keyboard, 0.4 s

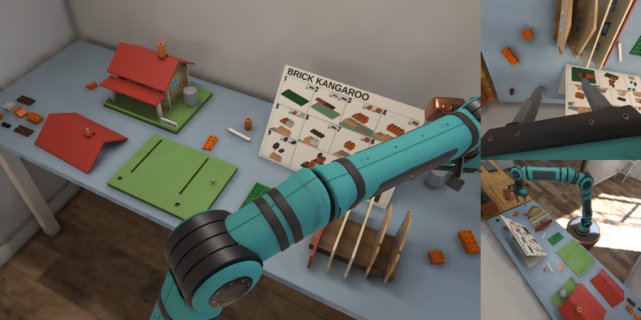R 439 727 613, -2 97 24, -100 -4 9, 72. Base. Camera 977, 0 74 68, 100 0 0

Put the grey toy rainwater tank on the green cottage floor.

> d72 f27 w87 i3 q6 l2
